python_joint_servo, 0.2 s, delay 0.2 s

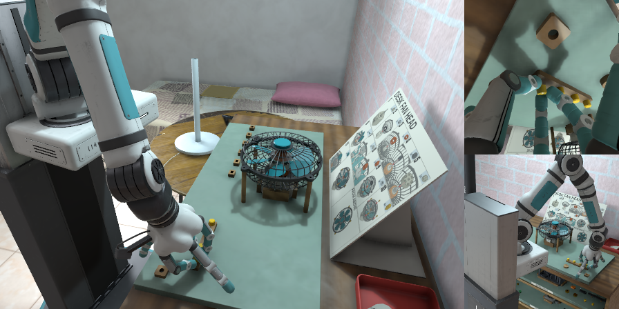R joints 28 29 125 42 31 -151, 473 -123 45, 18 29 -94, 6 95 31, 13, tips 0 -14 146, 111 -36 130, 8 12 146, -10 13 147, -102 -33 138. Torso joints 674. Base. Camera 731 -505 567, -35 78 -52, 91 41 0
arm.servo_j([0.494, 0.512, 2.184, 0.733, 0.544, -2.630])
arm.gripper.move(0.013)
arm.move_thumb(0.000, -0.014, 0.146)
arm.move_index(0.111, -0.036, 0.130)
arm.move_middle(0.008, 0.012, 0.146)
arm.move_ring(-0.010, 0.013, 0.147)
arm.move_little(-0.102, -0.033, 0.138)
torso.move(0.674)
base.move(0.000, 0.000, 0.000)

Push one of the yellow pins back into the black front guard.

arm.servo_j([0.496, 0.519, 2.183, 0.739, 0.540, -2.639])
arm.gripper.move(0.000)
arm.move_thumb(0.000, -0.011, 0.145)
arm.move_middle(0.007, 0.009, 0.145)
arm.move_ring(-0.006, 0.009, 0.145)
arm.move_little(-0.104, -0.033, 0.137)
